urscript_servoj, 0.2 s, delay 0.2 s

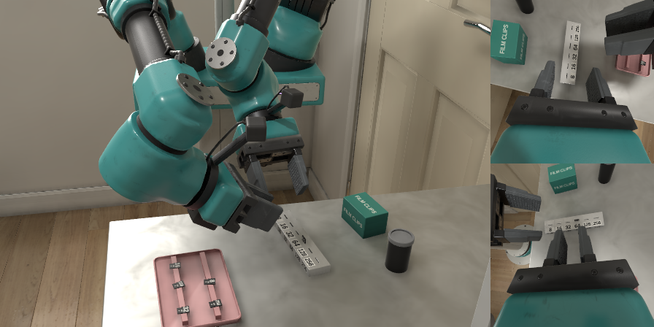R joints -7 77 31 35 83 78, 800 -5 75, -20 79 -58, 97 25 -1, 22. L joints -21 56 93 67 -43 125, 718 32 60, 79 17 -59, 22 -98 1, 54. Camera 1397 -92 481, -87 9 -48, 10 99 0
servoj([-0.1243, 1.3360, 0.5432, 0.6048, 1.4529, 1.3602]) # right
rq_move(195) # right
servoj([-0.3713, 0.9852, 1.6231, 1.1732, -0.7466, 2.1856]) # left
rq_move(108) # left

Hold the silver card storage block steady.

servoj([-0.1283, 1.3525, 0.5106, 0.5945, 1.4559, 1.3699]) # right
servoj([-0.3737, 0.9931, 1.6156, 1.1708, -0.7585, 2.2009]) # left
